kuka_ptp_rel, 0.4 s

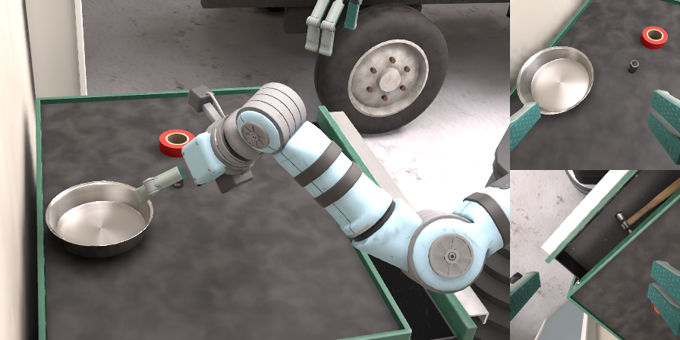R joints 99 -24 9 4 -107 24, 519 2 1148, 0 0 -100, 0 100 0, 120. L joints 40 44 82 -125 85 -21, 549 417 1071, 64 -19 -75, -31 -95 -3, 120. Torso joints 400. Camera 114 1056 1620, 37 -74 -56, -86 -50 8

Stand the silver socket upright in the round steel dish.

R: PTP_REL {A1 -0.42, A2 -0.14, A3 0.91, A4 -0.19, A5 -0.51, A6 0.13}
L: PTP_REL {A1 7.16, A2 -17.50, A3 -6.66, A4 -17.62, A5 2.50, A6 1.03}
